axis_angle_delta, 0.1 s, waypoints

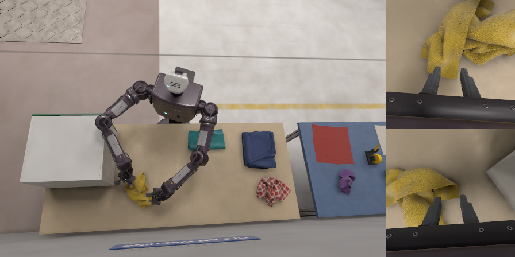R 612 -180 919, 35 -2 -94, -22 -97 -7, 33. L 659 14 889, 16 -44 -88, -97 -23 -7, 35. Base. Camera 717 151 2686, -34 0 -94, -27 96 10

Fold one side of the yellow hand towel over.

right position: 0.6 -0.3 -3.4; rotation: 0.92 -0.16 0.37 0.1
left position: 0.2 -1.0 -2.4; rotation: 0.48 0.87 0.00 0.2
base: 0.0 0.0 0.0
